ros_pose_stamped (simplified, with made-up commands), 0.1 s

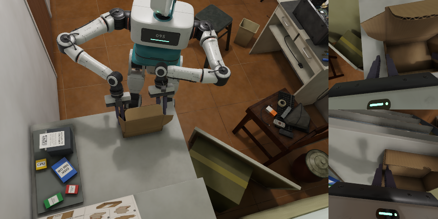R 531 -158 875, 47 16 -87, -32 95 0, 9. L 472 57 921, 46 14 -88, 32 -95 1, 21. Base. Camera 1146 -33 2144, -49 7 -87, -7 99 12
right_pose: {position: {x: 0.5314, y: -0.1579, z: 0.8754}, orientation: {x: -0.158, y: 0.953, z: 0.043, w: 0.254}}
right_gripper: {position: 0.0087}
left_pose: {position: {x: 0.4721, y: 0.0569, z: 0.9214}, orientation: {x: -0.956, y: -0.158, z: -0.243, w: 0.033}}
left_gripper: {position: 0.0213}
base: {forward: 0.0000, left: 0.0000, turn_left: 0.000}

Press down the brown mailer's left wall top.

right_pose: {position: {x: 0.5318, y: -0.1575, z: 0.8754}, orientation: {x: -0.159, y: 0.953, z: 0.044, w: 0.253}}
right_gripper: {position: 0.0000}
left_pose: {position: {x: 0.4717, y: 0.0576, z: 0.9445}, orientation: {x: -0.959, y: -0.156, z: -0.233, w: 0.039}}
left_gripper: {position: 0.0217}
